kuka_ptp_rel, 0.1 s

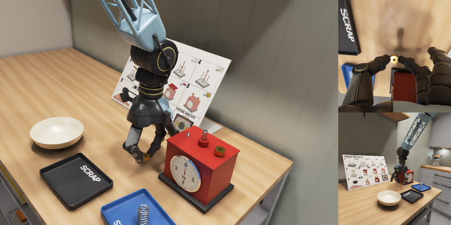R joints 31 41 2 104 -3 36 -4, 628 -321 50, -2 1 -100, 92 -38 -3, 18, tips 0 -23 175, 30 94 176, 0 18 177, -30 95 176. Torso joints 516. Camera 72 -541 514, 84 25 -49, 34 -94 9

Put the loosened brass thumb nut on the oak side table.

PTP_REL {A1 0.23, A2 0.71, A3 0.33, A4 -0.23, A5 -0.53, A6 -0.43, A7 0.45}
GRIP(2.9)
